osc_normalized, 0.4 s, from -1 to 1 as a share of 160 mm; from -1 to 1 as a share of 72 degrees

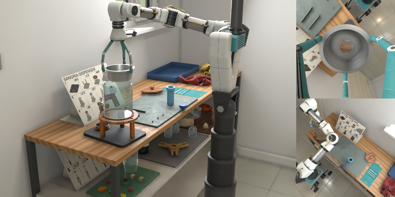R 523 112 368, 0 -1 -100, -26 96 -1, 148, tips 0 -80 200, 68 40 200, -71 40 200. Base. Camera -502 1692 846, 45 -83 -32, -88 -48 -1

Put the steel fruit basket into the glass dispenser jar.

[0.000, 0.042, 0.002, 0.004, 0.003, 0.000, -0.52, 0.000, 0.000, 0.000, 0.000, 0.000, 0.000, 0.000, 0.000, 0.000, 0.000, 0.000, 0.000]
